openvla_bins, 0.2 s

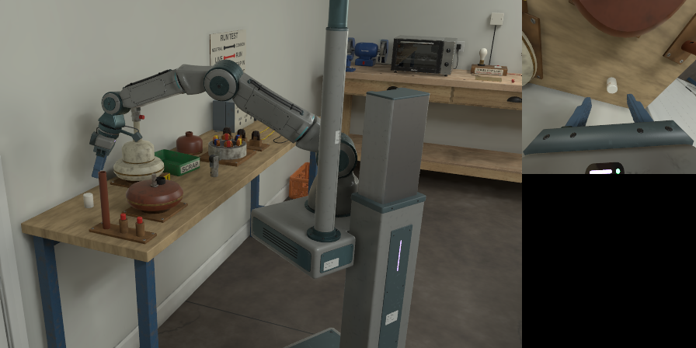R -510 -13 1654, -34 90 29, 9 34 -94, 65. Base. Camera 667, 2 -94 -33

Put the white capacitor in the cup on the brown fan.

110 146 129 128 123 128 151 128 128 128
